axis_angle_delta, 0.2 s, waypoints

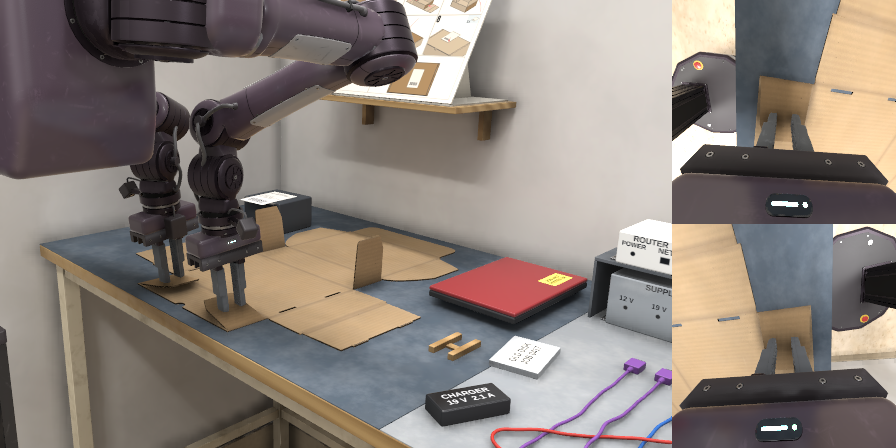R 320 -3 828, 10 -2 -100, -99 12 -10, 20. L 329 177 828, 11 1 -99, 99 2 11, 20. Base. Camera -324 -821 1239, 71 65 -26, 68 -73 2

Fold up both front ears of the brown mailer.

right position: 0.0 -0.2 0.1; rotation: 0.31 -0.69 0.66 0.8
left position: 0.0 0.2 0.1; rotation: -0.35 -0.56 -0.75 0.7; gripper: 2.0
base: 0.0 0.0 0.0
